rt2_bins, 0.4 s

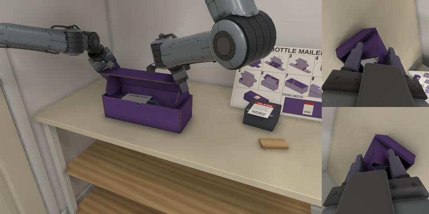R 318 -153 192, 59 2 -81, -62 -63 -47, 56. L 308 169 191, 59 2 -81, 65 -60 46, 56. Base. Camera -515 -485 567, 78 40 -47, 44 -90 -3

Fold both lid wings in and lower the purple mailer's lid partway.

0 114 126 111 131 80 128 0 113 128 111 129 81 127 0 128 128 128
